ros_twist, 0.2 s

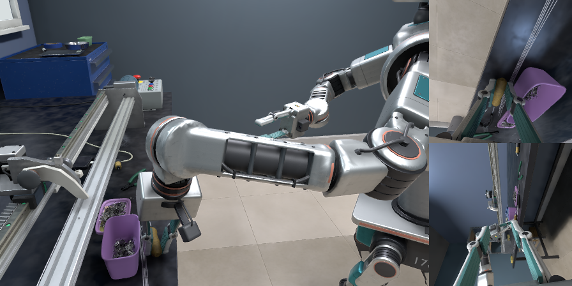R 500 345 109, 37 93 1, 13 -5 -99, 46. L 520 812 28, 36 -13 -92, 66 73 16, 21. Camera 149 1218 468, 46 -80 -39, -87 -50 -2

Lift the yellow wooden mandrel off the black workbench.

right_twist: {linear: {x: 0.000, y: 0.000, z: 0.000}, angular: {x: 0.00, y: 0.00, z: 0.00}}
right_gripper: {position: 0.046}
left_twist: {linear: {x: -0.022, y: -0.012, z: 0.111}, angular: {x: 0.00, y: 0.00, z: 0.00}}
left_gripper: {position: 0.000}
